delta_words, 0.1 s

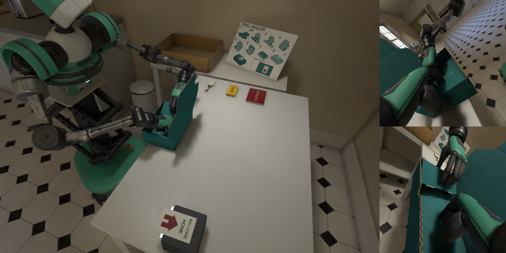R -105 711 713, 14 99 10, 75 -17 64, 0, tips 21 44 80, 17 50 125, 6 43 74, -10 40 66, -22 39 60. L -72 667 839, -8 97 -23, 34 24 91, 56, tips 15 -12 124, 21 -83 126, 4 -83 125, -12 -82 122, -28 -83 109. Base. Camera 1476, 0 69 72, 100 -1 0

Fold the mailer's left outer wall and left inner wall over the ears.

R down 8 tipleft 1t501501501i498512502m500500500r500500500l500500500 L right 2 down 13 away 3 tipaway 5 tipright 2 close 4t500495500i500500500m500500500r500505500l500505500 B500500500
